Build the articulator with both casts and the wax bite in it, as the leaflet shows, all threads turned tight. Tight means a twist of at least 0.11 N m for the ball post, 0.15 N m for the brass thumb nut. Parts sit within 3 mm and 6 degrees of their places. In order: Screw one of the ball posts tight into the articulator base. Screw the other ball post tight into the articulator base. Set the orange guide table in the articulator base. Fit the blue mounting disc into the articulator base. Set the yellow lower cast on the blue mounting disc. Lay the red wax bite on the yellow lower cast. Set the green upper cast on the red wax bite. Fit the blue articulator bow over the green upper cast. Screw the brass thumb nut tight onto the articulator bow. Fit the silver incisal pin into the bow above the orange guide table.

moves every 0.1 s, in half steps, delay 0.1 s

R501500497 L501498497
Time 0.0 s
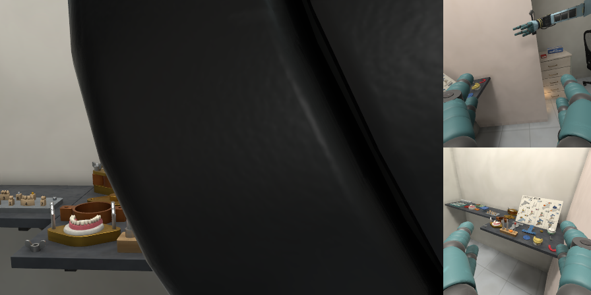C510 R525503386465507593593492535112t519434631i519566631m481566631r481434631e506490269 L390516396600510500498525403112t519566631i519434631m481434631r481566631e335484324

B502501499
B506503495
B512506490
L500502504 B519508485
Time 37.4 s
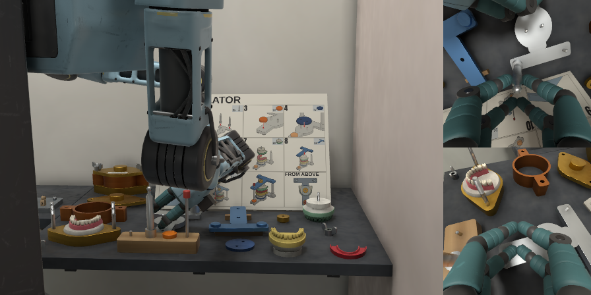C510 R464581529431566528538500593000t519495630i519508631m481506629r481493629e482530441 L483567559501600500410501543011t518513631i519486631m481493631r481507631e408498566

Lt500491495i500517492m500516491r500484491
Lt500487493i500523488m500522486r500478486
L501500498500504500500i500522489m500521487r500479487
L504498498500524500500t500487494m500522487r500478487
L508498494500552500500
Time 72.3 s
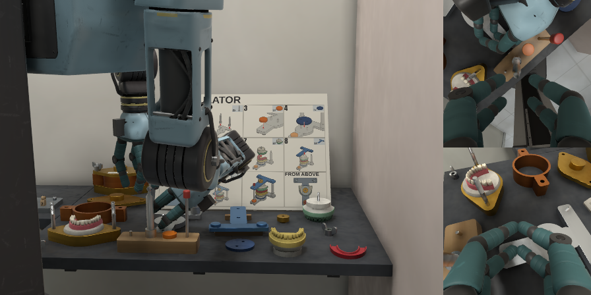C510 R464581529431566528538500593000t519495631i519508631m481507629r481493629e482530441 L458556506500600500564500423030t518523631i519477631m481477631r481523631e420483570

L500512500
L500524500
L500538500
Ri500496498 L500542500
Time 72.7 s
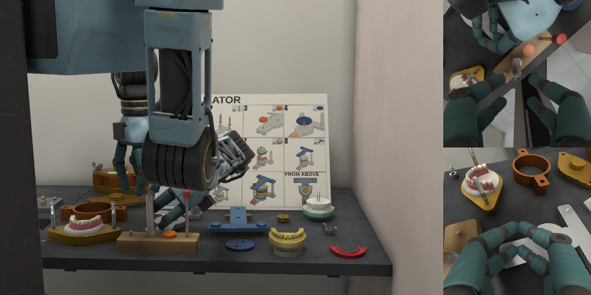C510 R464581529431566528538500593000t519495631i519508631m481507629r481493629e482530441 L458558506500600500564500423030t518523631i519477631m481477631r481523631e420483569

L500540500
L500532500
L500520500
hold
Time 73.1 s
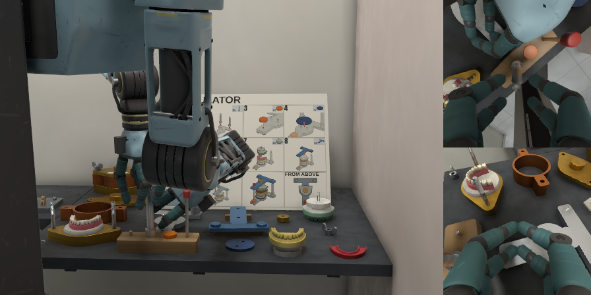C510 R464581529431566528538500593000t519495631i519508630m481507629r481494629e482530441 L458564506500600500563500423030t518523631i519477631m481477631r481523631e419486568

hold
hold
L498500499t500495500i500505500m500505500r500494500
hold
Lt500495500
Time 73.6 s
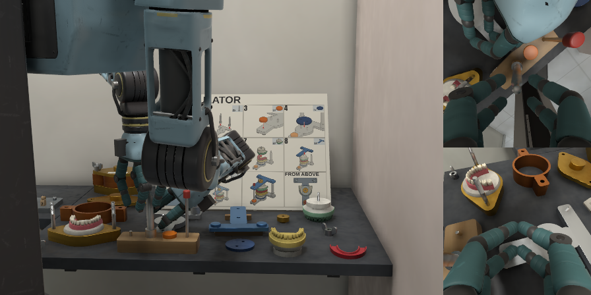C510 R464581529431566528538500593000t519495631i519508630m481507629r481493629e482530441 L458565506500600500563500423026t518521631i519479631m481479631r481521631e419487568

Lt500495500i500505500m500505500r500494500
Lt500495500i500505500m500505500r500494500
Lt500495500i500505500r500494500
Ri500497499 Lt500495500i500505500m500505500r500494500
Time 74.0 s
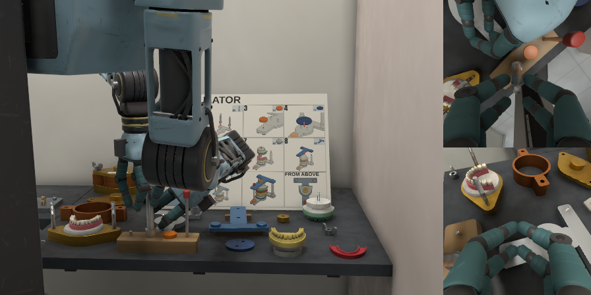C510 R464581529431566528538500593000t519495631i519508630m481507629r481494629e482530441 L458565506500600500563500423014t518515631i519484631m481485631r481514631e419487568

Lt500495500i500505500m500505500r500494500
Lt501500500i500500499r500494500
Li500500499m500505500r500494499
Lt500501499m500505500
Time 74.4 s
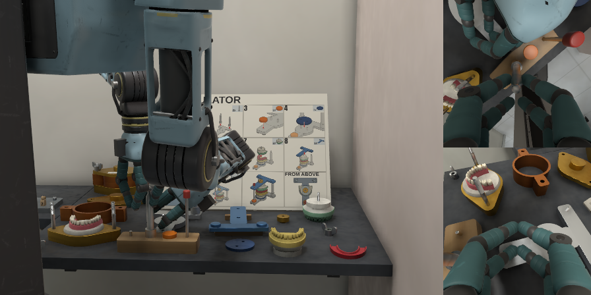C510 R464581529431566528538500593000t519495630i519508630m481507629r481494629e482530441 L458565506500600500563500423012t519513632i519485631m481490631r481507631e419487568

Lm500505500r500497500
Lt500499500m500503500r500499500
Lt500493498i500509497m500508496r500492496
Lt500488495i500517493m500516491r500483491
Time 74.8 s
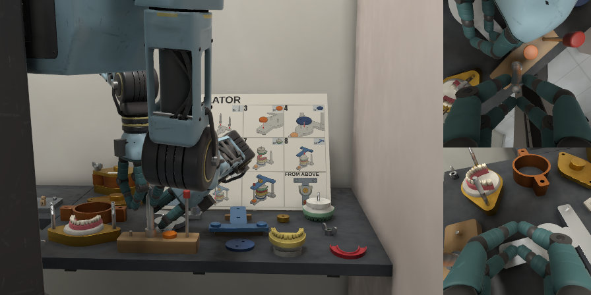C510 R464581529431566528538500593000t519495630i519508630m481507629r481494629e482530441 L458565506500600500563500423011t519513631i519485631m481493631r481506631e419487568

Lt500485493i500522490m500521488r500478487
Lm500520488
Li500522489
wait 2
L500484500
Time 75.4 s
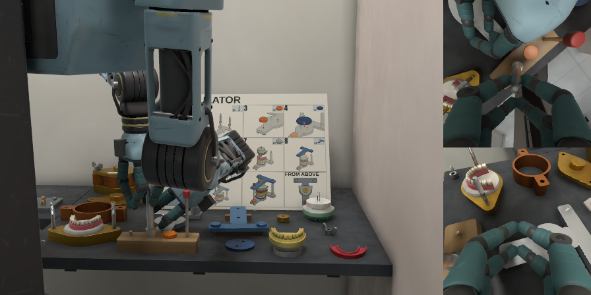C510 R464581529431566528538500593000t519495630i519508630m481507629r481494629e482530441 L458565506500600500563500423008t519511630i519487630m481494630r481504631e419487568

L498466499503498500500
L498450499503492500500
L499440494500484500500
L500428487500462500500
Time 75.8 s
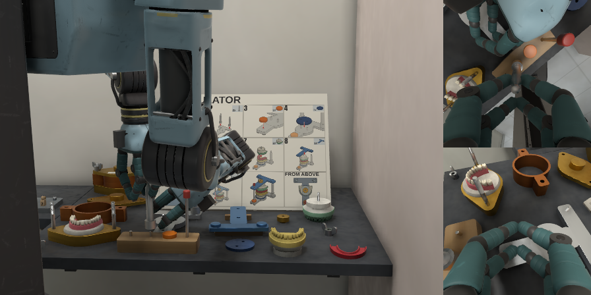C510 R464581529431566528538500593000t519495630i519508630m481507629r481494629e482530441 L458558506500600501566500425008t519511630i519487630m481494630r481504631e419485569

L500416482500436500500
L498408477500412500500
L500408482500396500500
L500418497500384500500e499496502
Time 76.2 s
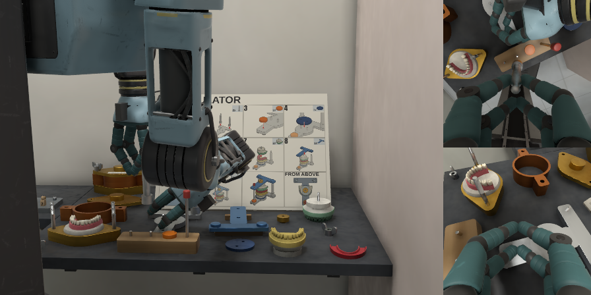C510 R464581529431566528538500593000t519495630i519508630m481507629r481494629e482530441 L458546503500600500588500452008t519511630i519487630m481494630r481504631e420483569

L502434520499378502500e481494508
L502456548499376502500
L503474569499378502500
L501490587502380501500
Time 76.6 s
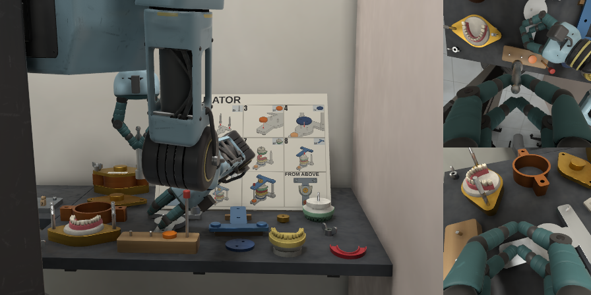C510 R464581529431566528538500593000t519495630i519508630m481507629r481494629e482530441 L458535507500600500598500518008t519511630i519487630m481494630r481504631e417483570

Ri500496499 L504496593502382501500
L502502598502384501500
L505502598502386501500
Ri500496498 L504502599502386501500
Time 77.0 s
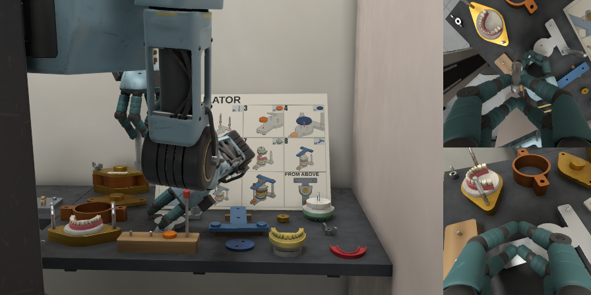C510 R464581529431566528538500593000t519495631i519508631m481507629r481494629e482530441 L459535523499600499565501576008t519511630i519487630m481494630r481504631e404482573

L504502596502386501500
L503502598501386498500
L504502596501386498500e450484501
L504510596503386500500
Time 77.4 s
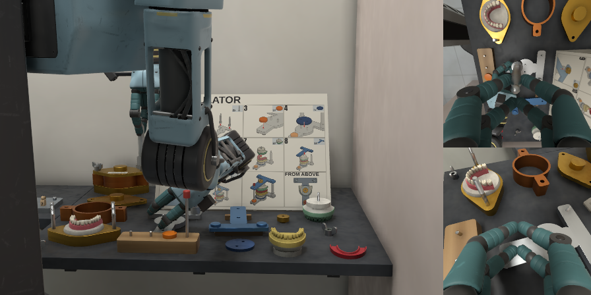C510 R464581529431566528538500593000t519495631i519508630m481507629r481494629e482530441 L459535539500600499506501600008t519511630i519487630m481494630r481504631e393481574

L505520595502388501500
L505550585502396501500
L504580573500408500500
L501608555501426498500
